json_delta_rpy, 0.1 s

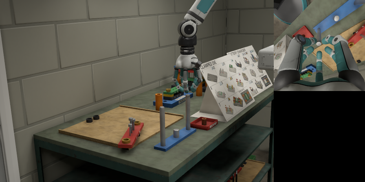R 429 301 198, 0 0 -100, 100 0 0, 34, tips 0 -25 147, 24 -8 146, 14 20 147, -15 20 147, -24 -8 147. Base. Camera -247 1588 544, 58 -78 -23, -81 -58 -4

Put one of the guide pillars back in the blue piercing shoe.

{"arm": {"position": {"x": 0.2, "y": -0.8, "z": -3.0}}}
